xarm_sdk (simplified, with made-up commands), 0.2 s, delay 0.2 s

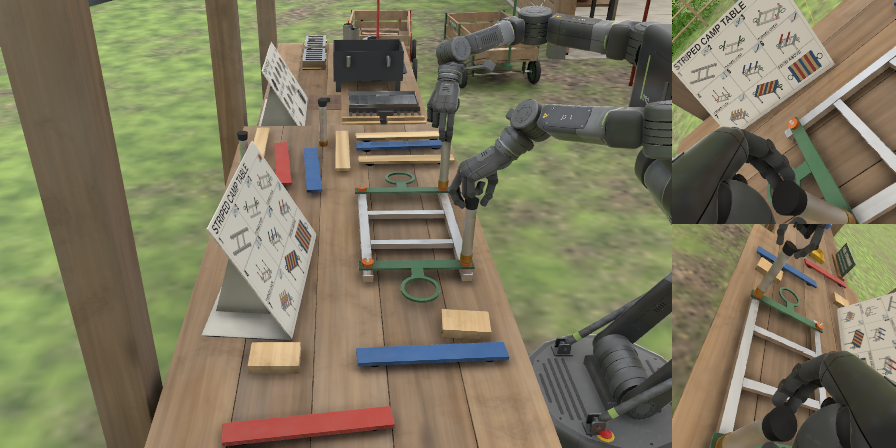R 520 -186 1001, -1 -1 -100, 30 95 -1, 33, tips 15 23 124, 24 70 125, 6 70 125, -10 40 66, -21 40 58. L 516 195 1001, 0 0 -100, -100 0 0, 33, tips 15 -23 124, 23 -71 125, 6 -71 125, -10 -41 64, -22 -40 58. Base. Camera 803 1512 1717, 1 -86 -51, -100 -1 -1
right.set_servo_cartesian([520.2, -186.3, 1001.2, -179.5, -0.4, 162.6])
right.set_gripper_position(288)
right.move_thumb(14.9, 22.8, 124.2)
right.move_index(23.9, 70.3, 125.2)
right.move_middle(6.5, 70.5, 125.1)
right.move_ring(-9.8, 40.1, 66.3)
right.move_little(-21.4, 39.8, 58.5)
left.set_servo_cartesian([516.1, 195.4, 1001.3, -179.8, 0.1, -90.2])
left.set_gripper_position(291)
left.move_thumb(15.5, -23.0, 123.8)
left.move_index(23.2, -70.9, 125.0)
left.move_middle(6.4, -70.9, 124.8)
left.move_ring(-9.9, -40.6, 64.3)
left.move_little(-21.5, -39.8, 58.2)
base.move(0.0, 0.0, 0.0)

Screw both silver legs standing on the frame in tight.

right.set_servo_cartesian([520.8, -185.9, 1000.4, -180.1, -0.3, 209.4])
right.move_thumb(15.1, 22.9, 124.2)
right.move_index(23.9, 70.0, 125.2)
right.move_ring(-9.9, 40.0, 65.9)
right.move_little(-21.3, 38.8, 59.3)
left.set_servo_cartesian([517.1, 194.1, 1001.2, -179.8, 0.0, -43.4])
left.set_gripper_position(293)
left.move_thumb(15.6, -22.8, 123.8)
left.move_middle(6.4, -70.3, 124.7)
left.move_ring(-9.9, -40.6, 65.7)
left.move_little(-20.8, -38.8, 59.8)
